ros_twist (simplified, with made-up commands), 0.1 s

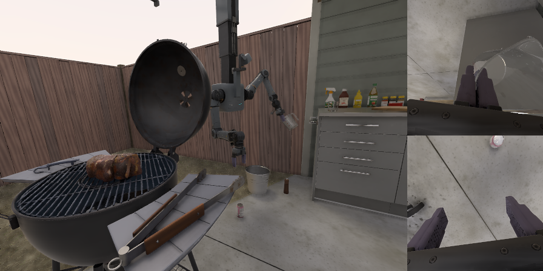R 437 -366 602, 0 0 -100, 0 100 0, 94. L 286 561 810, 46 4 -89, 1 100 5, 8. Base. Camera 1243 -1290 1085, -78 59 -21, 61 79 -6

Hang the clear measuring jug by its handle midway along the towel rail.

right_twist: {linear: {x: 0.000, y: 0.000, z: 0.000}, angular: {x: 0.00, y: 0.00, z: 0.00}}
right_gripper: {position: 0.094}
left_twist: {linear: {x: 0.084, y: 0.136, z: 0.106}, angular: {x: -0.01, y: 0.39, z: 0.59}}
left_gripper: {position: 0.000}
cmd_vel: {linear: {x: 0.000, y: 0.000}, angular: {z: 0.00}}
